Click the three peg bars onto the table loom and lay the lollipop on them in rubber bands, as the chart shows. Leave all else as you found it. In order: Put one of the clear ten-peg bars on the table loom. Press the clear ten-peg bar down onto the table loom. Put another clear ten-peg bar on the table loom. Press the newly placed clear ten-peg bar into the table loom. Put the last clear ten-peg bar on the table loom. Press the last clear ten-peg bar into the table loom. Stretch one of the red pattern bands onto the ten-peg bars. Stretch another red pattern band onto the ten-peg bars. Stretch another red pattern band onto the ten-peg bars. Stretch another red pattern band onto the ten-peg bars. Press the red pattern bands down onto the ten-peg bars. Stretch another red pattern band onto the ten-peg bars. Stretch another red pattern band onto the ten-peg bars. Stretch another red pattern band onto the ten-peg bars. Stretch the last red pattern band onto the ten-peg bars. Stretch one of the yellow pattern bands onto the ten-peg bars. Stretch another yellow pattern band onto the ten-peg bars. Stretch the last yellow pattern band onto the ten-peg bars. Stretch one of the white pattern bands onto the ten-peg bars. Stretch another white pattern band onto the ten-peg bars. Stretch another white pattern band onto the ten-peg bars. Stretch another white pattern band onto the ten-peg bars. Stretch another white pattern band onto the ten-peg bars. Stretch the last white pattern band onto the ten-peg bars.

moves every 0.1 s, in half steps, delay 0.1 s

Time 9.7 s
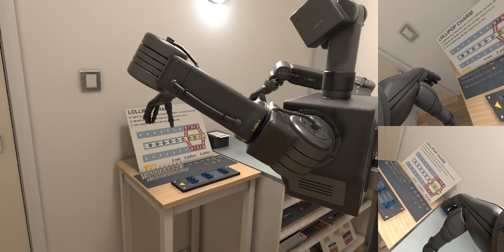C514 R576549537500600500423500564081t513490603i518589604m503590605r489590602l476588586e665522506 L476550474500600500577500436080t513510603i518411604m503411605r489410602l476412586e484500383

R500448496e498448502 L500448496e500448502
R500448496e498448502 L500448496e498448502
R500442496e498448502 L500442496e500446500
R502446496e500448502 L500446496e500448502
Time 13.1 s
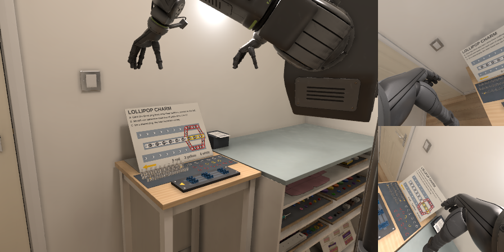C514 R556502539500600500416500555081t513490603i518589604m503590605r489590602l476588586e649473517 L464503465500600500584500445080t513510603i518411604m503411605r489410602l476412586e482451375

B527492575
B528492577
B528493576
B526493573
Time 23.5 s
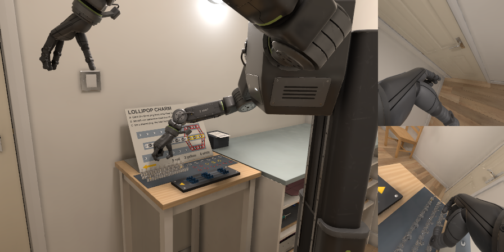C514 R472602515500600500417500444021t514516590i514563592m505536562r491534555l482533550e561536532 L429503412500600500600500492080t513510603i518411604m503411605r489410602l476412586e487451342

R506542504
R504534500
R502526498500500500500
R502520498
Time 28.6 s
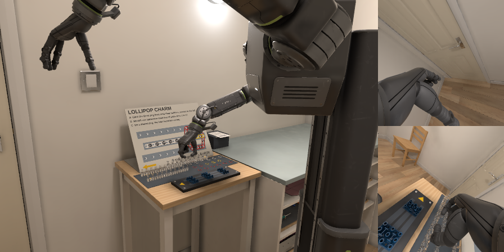C514 R502596509505600492417499444014t515521591i514557592m505537556r492535550l482534545e582521537 L429503412500600500600500492080t513510603i518411604m503411605r489410602l476412586e487451342

R596500474492500494500m500501499l501500499e576486469
R574502481e563502461
R556510487496500496500e547510465
R536522491
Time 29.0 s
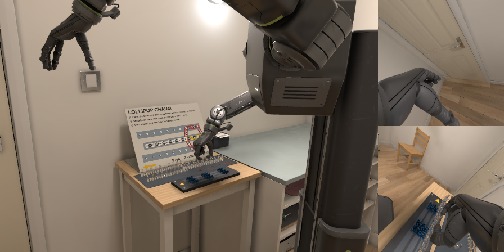C514 R517597505507599488417499444014t515520591i514557592m505538554r492536548l482534544e595518532 L429503412500600500600500492080t513510603i518411604m503411605r489410602l476412586e487451342

R520534494t499503499i501495498
R508536496t499502499m500499501r500499501l500500501
R502530498m500499502r500499502
hold
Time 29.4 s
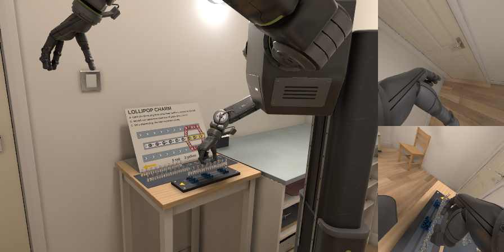C514 R521602504509599487417500444014t514520591i514557592m505537555r492535549l482534544e598521529 L429503412500600500600500492080t513510603i518411604m503411605r489410602l476412586e487451342

Rm500500502l500499501
hold
R502500498
hold
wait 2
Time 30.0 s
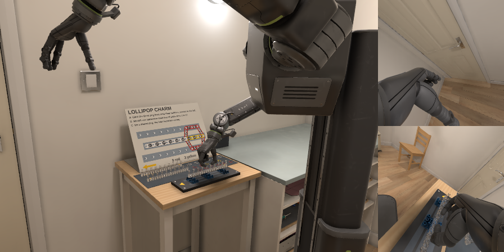C514 R521604504509599487417500444014t514520591i514557592m505537557r492535550l482533546e598522529 L429503412500600500600500492080t513510603i518411604m503411605r489410602l476412586e487451342

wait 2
R502502498496500498500
R502504498494500496500
R502508500492500496500
R502510500494502496500
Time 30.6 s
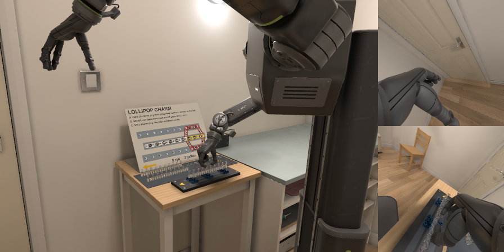C514 R521604504510598485417500444014t514520591i514557592m505537557r492535550l482533546e597523529 L429503412500600500600500492080t513510603i518411604m503411605r489410602l476412586e487451342

R502512500
R502510498
hold
hold
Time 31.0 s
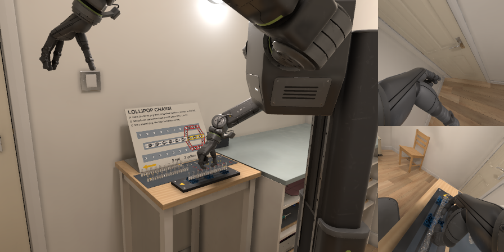C514 R521606505511598483417500445014t514520591i514557592m505537557r492535550l482533546e596524528 L429503412500600500600500492080t513510603i518411604m503411605r489410602l476412586e487451342

hold
hold
Rt500503499
Ri501494498m500500499l500501500
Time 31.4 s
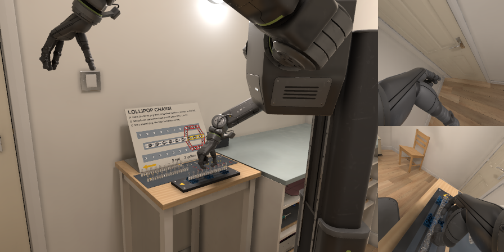C514 R521606505511598483417500445014t514520591i514557592m505537557r492535550l482533546e596524528 L429503412500600500600500492080t513510603i518411604m503411605r489410602l476412586e487451342

Rt500504499r500500499l500501499
Rm500500498r500501499
Rr500501498
Rm500500498l500500499
hold
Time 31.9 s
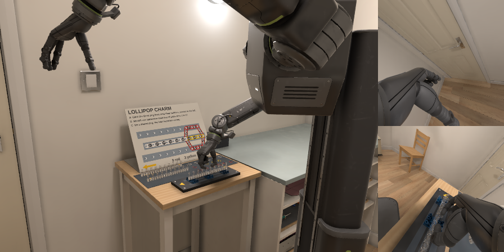C514 R521606505511598483417500445014t515520591i515557592m505537555r492536549l482534545e596524528 L429503412500600500600500492080t513510603i518411604m503411605r489410602l476412586e487451342

hold
Rt500502500i501497499
R502500498t500500499i500499500m500500501
R502498498t500499500i500501500
Rt499498500i499502500
R502496498t499497500i499503500
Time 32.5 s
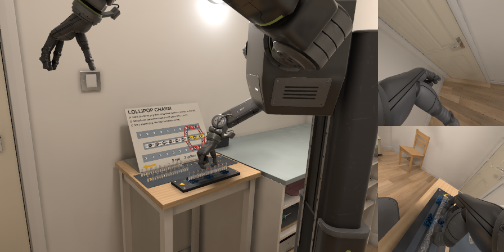C514 R521606505511598483417500445015t515520590i515558592m505537555r492536548l482534544e596524528 L429503412500600500600500492080t513510603i518411604m503411605r489410602l476412586e487451342

R502496498t499496500i499504500
R502494498i500505500m500500503r500500501l500499503
R502492498m500500505
R502486498i500502499m500500505r500498505
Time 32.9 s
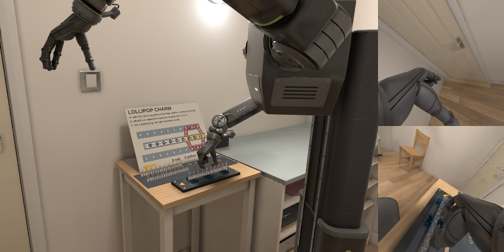C514 R521606504511598483417500445021t514516590i514562592m505537556r492536549l482534545e596524528 L429503412500600500600500492080t513510603i518411604m503411605r489410602l476412586e487451342

R502480498m500500504
R502474498m500500503r499500503l501500501
R502472498r500500503l501500503
R500476498r500500502l500500501
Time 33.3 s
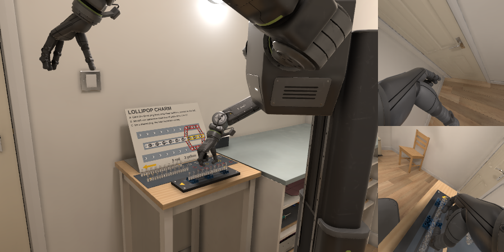C514 R521602504511598483417500445022t514516590i514563591m505537562r492534553l482533547e597522529 L429503412500600500600500492080t513510603i518411604m503411605r489410602l476412586e487451342

R502482498l500500501
Rr500500501l500500501
R502494498
hold
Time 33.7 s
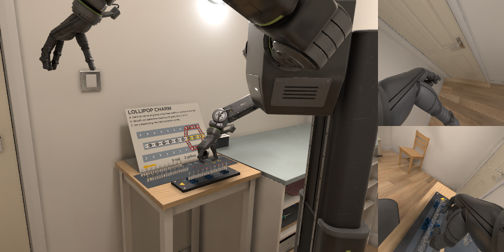C514 R521600505511598483417500445022t514516590i514563591m505537562r492534555l482533549e598520530 L429503412500600500600500492080t513510603i518411604m503411605r489410602l476412586e487451342

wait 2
Rt503502501i500502502m500500501
Rt521513503i500516506m500499513r500499504l500500501
Rt538530497i501535504m498524538r498507529l500500514
Rt540546485i504549491m498568537r495543545l494518534
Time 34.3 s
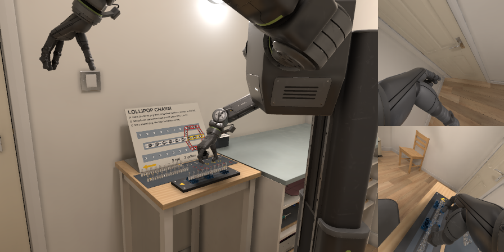C514 R521600504511598483417500445020t525521593i513572596m505535569r492533558l482533550e598520530 L429503412500600500600500492080t513510603i518411604m503411605r489410602l476412586e487451342

Rt522554473i507537489m499586514r493580528l484554531
Rt500547472i508523486m501569490r494581500l484568509
Rt492529480i506509492m501532484r499552481l487551493
Rt493512492i503503497m500508494l496518492
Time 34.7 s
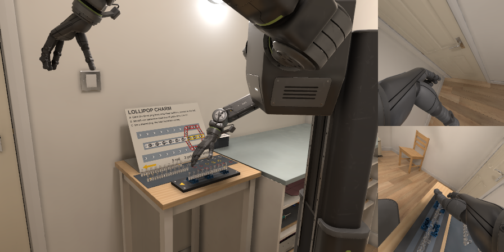C514 R521600504511598483417500445027t557579566i521617585m504620594r485611592l467588583e598520530 L429503412500600500600500492080t513510603i518411604m503411605r489410602l476412586e487451342

Rt496498504i502495505m500481511r501497502l499502498
Rt493490512i502486512m500433510r503455518l502481510
Rt485485515i502481515m501412478r505418499l511448503
Rt479485513i501480513m501431455r506421465l516436477
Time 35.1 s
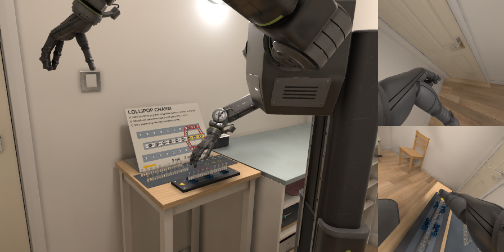C514 R521600504511598483417500445004t548579571i524610591m504582606r487596598l467588583e598520530 L429503412500600500600500492080t513510603i518411604m503411605r489410602l476412586e487451342

Rt482491506m501471456r503453451l513453463
Rt490495501i500491504r500488465l507483464
Ri500496502m500500494r501500487
Rm500500495r500500495
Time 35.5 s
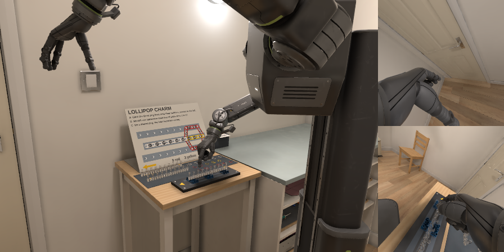C514 R521600504511598483417500445000t528568579i524593601m505533558r491531554l481531550e598520530 L429503412500600500600500492080t513510603i518411604m503411605r489410602l476412586e487451342

R504498500502500500500t500498501r500501497l500500498
R510498502506498502500t501498501m500501497l500500499
R522498504514498504500t499499501e524492488
R536498509524498508500r500500499e546494469
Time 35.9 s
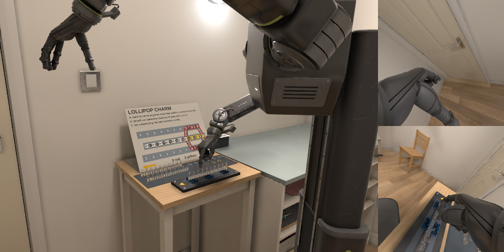C514 R521600505511598484417500445000t528566579i524592602m505533554r492532550l481531546e598520530 L429503412500600500600500492080t513510603i518411604m503411605r489410602l476412586e487451342

R548496513534496511500e569500443
R558496517542496513500e585506417
R560496517544496513500e586512399
R560498517542496513500e580510393
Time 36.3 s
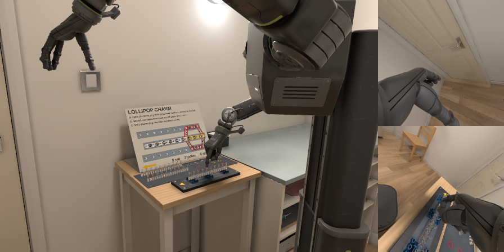C514 R529599508505600504418506443000t527566580i524592602m505534554r492532549l481531546e608519522 L429503412500600500600500492080t513510603i518411604m503411605r489410602l476412586e487451342

R552502515538496511500e564508401
R542508513532496509500e547510415
R528518512524498506500e529520430
R518532510e511534442
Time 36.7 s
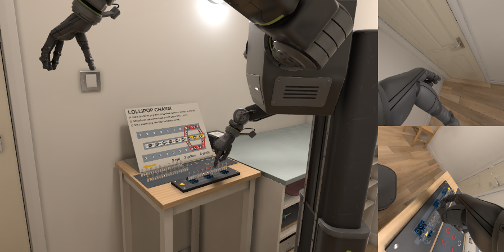C514 R537600511498597524418512444000t527566580i524592602m505534554r492532549l481531546e620521506 L429503412500600500600500492080t513510603i518411604m503411605r489410602l476412586e487451342

R508540508508500502500e497540454
R500540506e489540466
R498530504e490532476
R498518504e490526480
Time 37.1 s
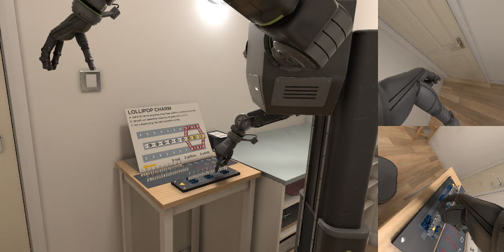C514 R538606513497596529418514444000t527566580i524592602m505534554r492532549l481531546e620526497 L429503412500600500600500492080t513510603i518411604m503411605r489410602l476412586e487451342

R498508504e494518486
R498504504e494512494
R498500504e496506500
R498498504e496504504
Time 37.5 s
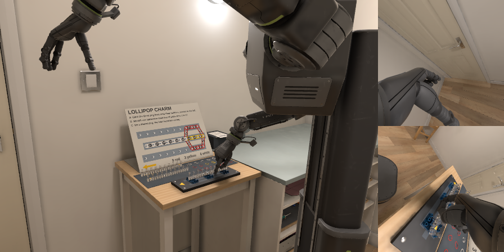C514 R537608514497596529418514444000t527566580i524592602m505534554r492532549l481531546e619530495 L429503412500600500600500492080t513510603i518411604m503411605r489410602l476412586e487451342

R498498506e496502504
hold
R500500504
R502500504
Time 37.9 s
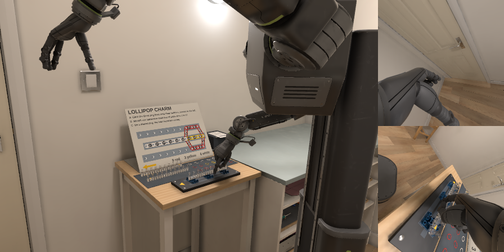C514 R537608515497596529418514444000t527566580i524592602m505534554r492532549l481531546e619530495 L429503412500600500600500492080t513510603i518411604m503411605r489410602l476412586e487451342

hold
R504500502
R506500502
R508500502e502504492
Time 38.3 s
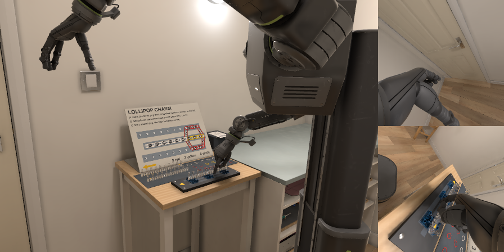C514 R537608515497596529418514444000t527566580i525592602m505534554r492532549l481531546e619530496 L429503412500600500600500492080t513510603i518411604m503411605r489410602l476412586e487451342

R508500502e502508484
R506500502i499500500e500512480
R506498500e500508482
R506498500e500504488
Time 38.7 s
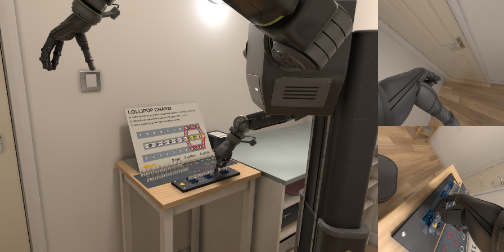C514 R538608516497596529418514444000t527566580i524592602m505534554r492532549l481531546e619531494 L429503412500600500600500492080t513510603i518411604m503411605r489410602l476412586e487452342

R508498496e502502486
R508498494e502506482
R508492490e504506476
R508484490e504506472
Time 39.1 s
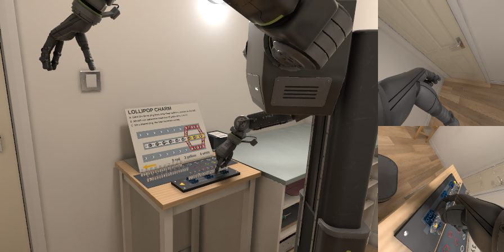C514 R539608516497596529418514444000t527566580i524592602m505534554r492532549l481531546e619532491 L429503412500600500600500492080t513510603i518411604m503411605r489410602l476412586e487451342

R506470492e508498476
R506458492
R502452494
R494458496
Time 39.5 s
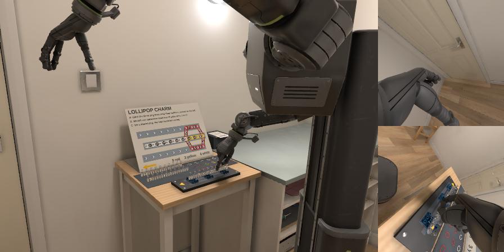C514 R539603514497596529418514444000t527566580i524592602m505534554r492532549l481531546e620532487 L429503412500600500600500492080t513510603i518411604m503411605r489410602l476412586e487451342

R480468498
R464480499e476534496
R458488501e468546493
R462492501e470540494
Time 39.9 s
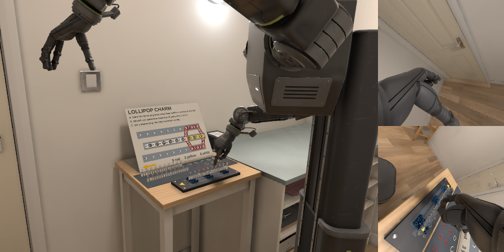C514 R537598514497596529418514444000t527566580i524592602m505534554r492532549l481531546e620532487 L429503412500600500600500492080t513510603i518411604m503411605r489410602l476412586e487451342

R476494500
R488496500
hold
hold
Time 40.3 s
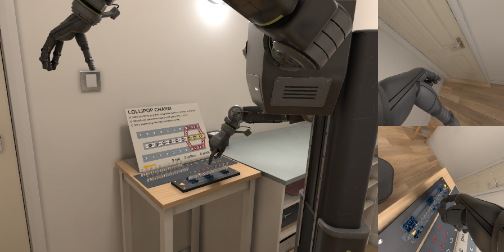C514 R531597514497596529418514444000t527566580i524592602m505534554r492532549l481531546e616537487 L429503412500600500600500492080t513510603i518411604m503411605r489410602l476412586e487451342

R502500498
hold
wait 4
R514502496
R526504492
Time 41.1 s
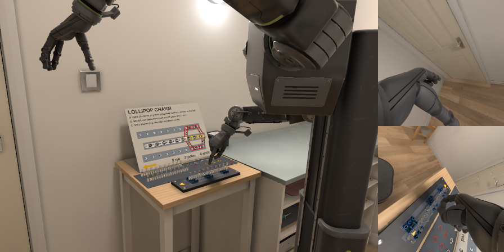C514 R531597514497596529418514444000t527566580i524592602m505534554r492532549l481531546e616537487 L429503412500600500600500492080t513510603i518411604m503411605r489410602l476412586e487451342

R538510489
R540516489
R532528493
R518538498
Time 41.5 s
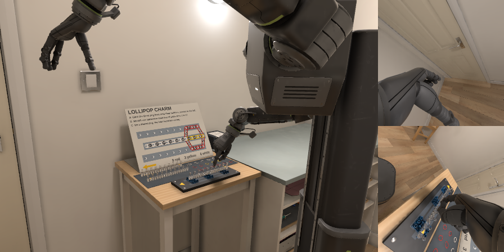C514 R537599513497596529418514444000t527566580i524592602m505534554r492532549l481531546e619535484 L429503412500600500600500492080t513510603i518411604m503411605r489410602l476412586e487451342

R508542502
R502542504
R498530504
R498518506
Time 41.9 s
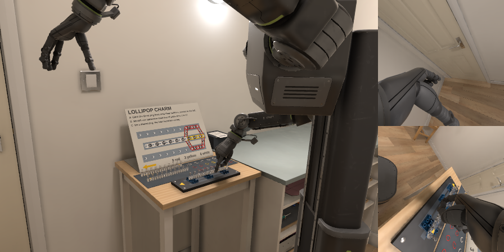C514 R538606513497596529418514444000t527566580i524592602m505534554r492532549l481531546e618536482 L429503412500600500600500492080t513510603i518411604m503411605r489410602l476412586e487451342

R496506506
R498502506
R498500504
R498500504
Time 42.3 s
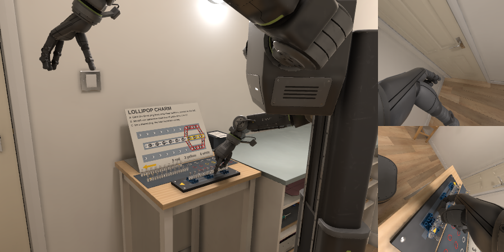C514 R537608514497596529418514444000t527566580i524592602m505534554r492532549l481531546e617537483 L429503412500600500600500492080t513510603i518411604m503411605r489410602l476412586e487451342

R498500504
R498498504
R500498504
R502498504
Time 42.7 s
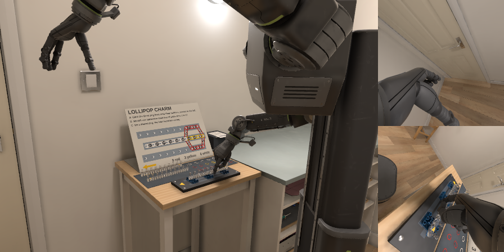C514 R537608515497596529418514444000t527566580i524592602m505534554r492532549l481531546e617538484 L429503412500600500600500492080t513510603i518411604m503411605r489410602l476412586e487451342

R504500504
R506500504
R506500504
R506500504i500499500
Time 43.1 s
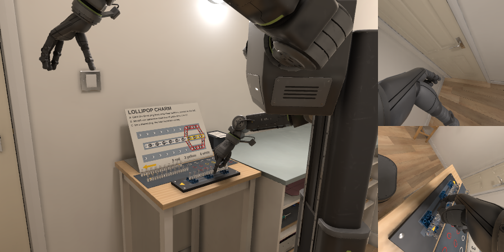C514 R537608516497596529418514444000t527566580i524593602m505534554r492532549l481531546e616537484 L429503412500600500600500492080t513510603i518411604m503411605r489410602l476412586e487451342

R506500502
R508500502
R508500500
R508500498i499499501
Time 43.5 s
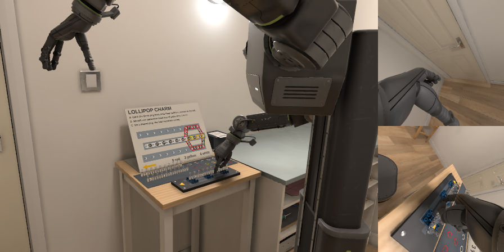C514 R538608516497596529418514444000t527566580i525592602m505534554r492532549l481531546e617537485 L429503412500600500600500492080t513510603i518411604m503411605r489410602l476412586e487451342

R508498494
R508496492
R508490492i500501500
R506482492
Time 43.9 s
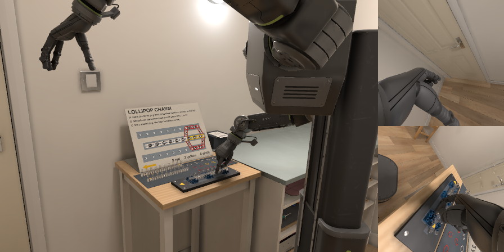C514 R539608515497596529418514444000t527566580i524592602m505534554r492532549l481531546e618536484 L429503412500600500600500492080t513510603i518411604m503411605r489410602l476412586e487451342

R506466492
R504454492e516478504
R498452494i500499500
R488460496
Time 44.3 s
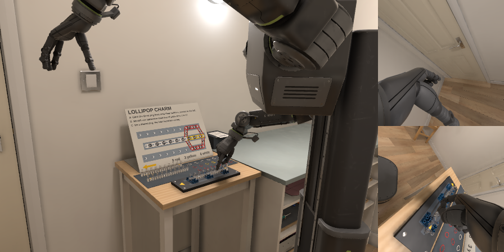C514 R539602514497596529418514444000t527566580i524593602m505534554r492532549l481531546e619534483 L429503412500600500600500492080t513510603i518411604m503411605r489410602l476412586e487451342

R474472498
R462482501
R460490501
R466494501
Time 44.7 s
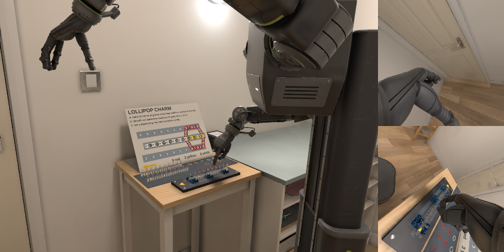C514 R535598514497596529418514444000t527566580i524592602m505534554r492532549l481531546e619534485 L429503412500600500600500492080t513510603i518411604m503411605r489410602l476412586e487451342

hold
R492498500
hold
hold
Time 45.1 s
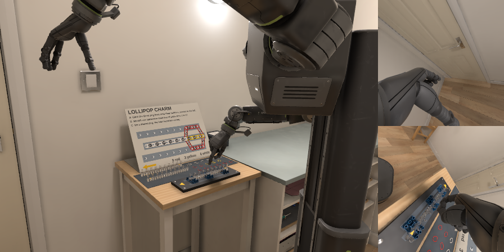C514 R531597514497596529418514444000t527566580i524592602m505534554r492532549l481531546e616537487 L429503412500600500600500492080t513510603i518411604m503411605r489410602l476412586e487451342

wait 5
R502502498496500498500
R502504500492500494500
R502510502484502490500
R502514504478504486500
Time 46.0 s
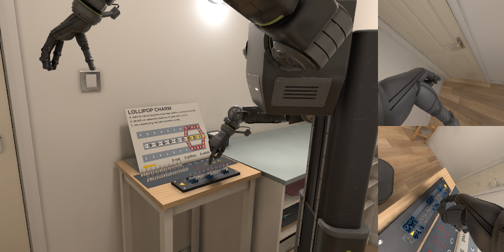C514 R531598514498596527418514444000t527566580i524592602m505534554r492532549l481531546e616538488 L429503412500600500600500492080t513510603i518411604m503411605r489410602l476412586e487451342

R500518504476504484500
R502516504476504484500
R502514502480502486500
R502510502486502488500
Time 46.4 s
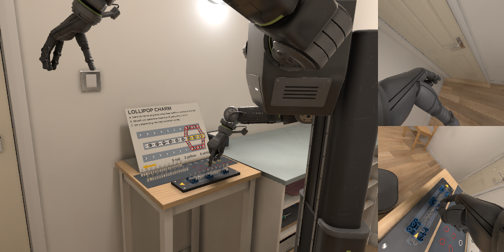C514 R531601515506599515418513444000t527566580i524592602m505534554r492532549l481531546e612540493 L429503412500600500600500492080t513510603i518411604m503411605r489410602l476412586e487451342

R500510500490500492500
R502514500
R502518498
R502522498
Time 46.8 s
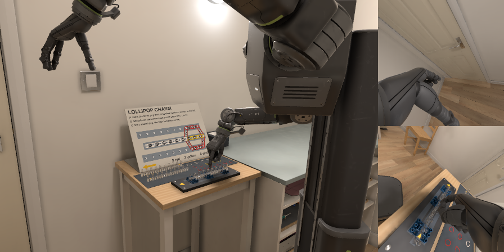C514 R532603515512599508419514443000t527566580i524592602m505534554r492532549l481531546e609541497 L429503412500600500600500492080t513510603i518411604m503411605r489410602l476412586e487451342

R502520498
R502518500
R502512500
hold
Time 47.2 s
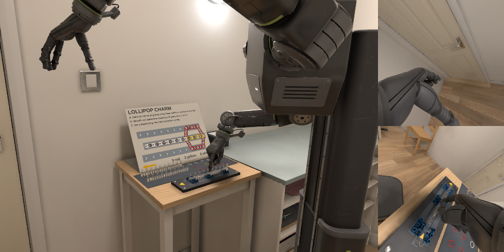C514 R532606515512599507419514443000t527566580i524592602m505534554r492532549l481531546e608542496 L429503412500600500600500492080t513510603i518411604m503411605r489410602l476412586e487451342

hold
hold
R502504498
R502510498
R502516498
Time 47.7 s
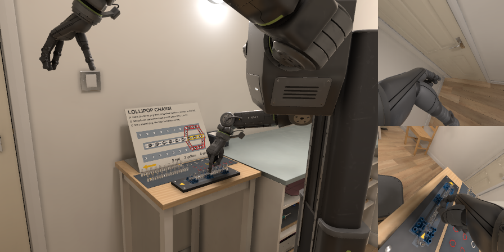C514 R532607515512599507419514443000t527566580i524592602m505534554r492532549l481531546e608542496 L429503412500600500600500492080t513510603i518411604m503411605r489410602l476412586e487451342

R502520498i500501500
R502524500
R500528500
Ri501500500
